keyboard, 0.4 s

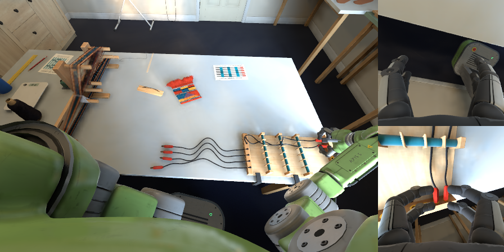R 626 657 297, 10 93 35, 2 -36 93, 23, tips 18 -20 131, 18 19 131, -18 20 131, -18 -20 131. L -470 641 109, 0 100 0, 99 0 15, 126, tips 18 74 147, 18 -74 147, -18 -74 147, -18 74 147. Base. Camera 1462, 0 86 51, 100 0 0

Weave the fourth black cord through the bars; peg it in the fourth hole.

R> a78 r3 w5 k13 q19 x1
